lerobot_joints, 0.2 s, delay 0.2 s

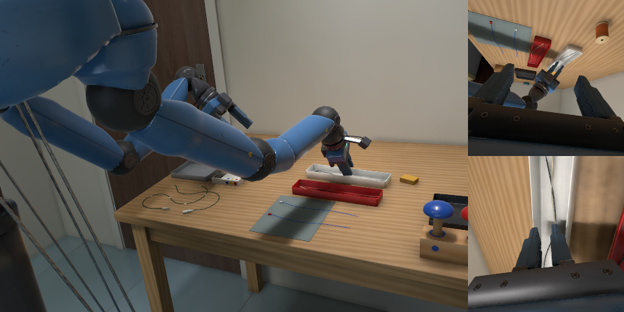R joints 2 47 48 0 -63 -106, 811 -246 41, 53 -2 -85, -82 -25 -51, 19. L joints -5 38 87 42 -102 -53, 656 20 190, 19 -68 -71, 97 25 2, 94. Torso joints 572. Camera -345 -780 597, 71 60 -36, 60 -79 -12
{"right_j1.pos": 2.4, "right_j2.pos": 47.5, "right_j3.pos": 47.9, "right_j4.pos": 0.0, "right_j5.pos": -63.0, "right_j6.pos": -106.3, "right_grip.pos": 20, "left_j1.pos": -4.7, "left_j2.pos": 38.4, "left_j3.pos": 87.1, "left_j4.pos": 42.4, "left_j5.pos": -102.1, "left_j6.pos": -52.9, "left_grip.pos": 100, "t1.pos": 572.3}

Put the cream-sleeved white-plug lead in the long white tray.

{"right_j1.pos": 2.4, "right_j2.pos": 45.6, "right_j3.pos": 57.2, "right_j4.pos": 0.0, "right_j5.pos": -70.4, "right_j6.pos": -106.3, "right_grip.pos": 20, "left_j1.pos": -4.8, "left_j2.pos": 38.4, "left_j3.pos": 87.0, "left_j4.pos": 42.4, "left_j5.pos": -102.1, "left_j6.pos": -53.0, "left_grip.pos": 100, "t1.pos": 572.3}
